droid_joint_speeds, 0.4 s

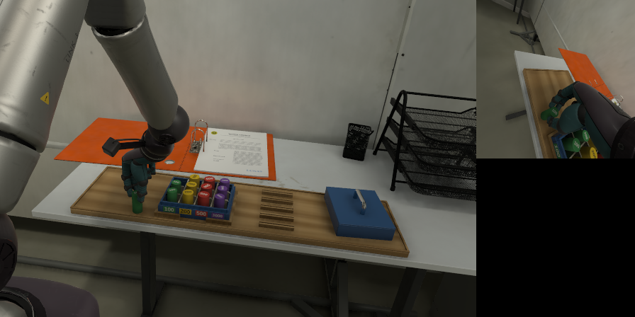R joints 15 43 -5 103 -105 -34 61, 557 -62 62, 0 0 -100, 80 60 0, 17, tips 15 30 125, 24 61 126, 6 61 126, -10 41 65, -21 39 59. Torso joints 627. Base. Camera -205 -222 538, 90 -7 -44, -4 -100 8

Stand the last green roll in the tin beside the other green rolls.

[-0.10, -0.21, -0.19, -0.09, -0.32, -0.21, 0.43, 0.98, 0.000, 0.003, -0.003, 0.000, 0.000, 0.000, 0.000, -0.004, -0.002, 0.000, 0.000, -0.006, 0.002, 0.001, -0.006, 0.000, 0.000, 0.000, 0.000]
